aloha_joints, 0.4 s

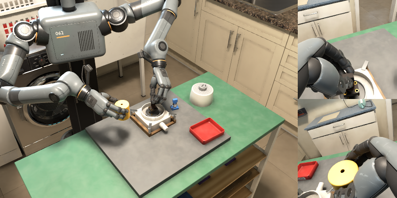R joints 45 39 -35 100 -120 47 -113, 574 87 186, -4 82 -57, 100 5 1, 48, tips 17 17 123, 27 81 125, 6 81 124, -14 43 57. L joints 55 109 -72 140 47 -32 102, 521 244 144, 14 -45 -88, -96 -28 -1, 5, tips 13 -42 122, 25 -62 124, 6 -65 125, -13 -41 58. Torso joints 634. Camera 1435 -116 945, -73 27 -63, 35 94 0
[0.963, 1.907, -1.255, 2.446, 0.815, -0.554, 1.785, 0.05, 0.013, -0.042, 0.122, 0.025, -0.062, 0.124, 0.006, -0.065, 0.125, -0.013, -0.041, 0.058, 0.792, 0.677, -0.616, 1.744, -2.089, 0.814, -1.971, 0.50, 0.017, 0.017, 0.123, 0.027, 0.081, 0.125, 0.006, 0.081, 0.124, -0.014, 0.043, 0.057, 0.634]

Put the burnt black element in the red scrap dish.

[1.019, 1.917, -1.211, 2.366, 1.042, -0.563, 1.608, 0.00, 0.027, -0.088, 0.087, 0.023, -0.034, 0.111, 0.006, -0.035, 0.108, -0.013, -0.042, 0.057, 0.794, 0.675, -0.617, 1.740, -2.090, 0.815, -1.971, 0.35, 0.025, 0.072, 0.096, 0.024, 0.050, 0.118, 0.006, 0.049, 0.113, -0.013, 0.043, 0.057, 0.634]
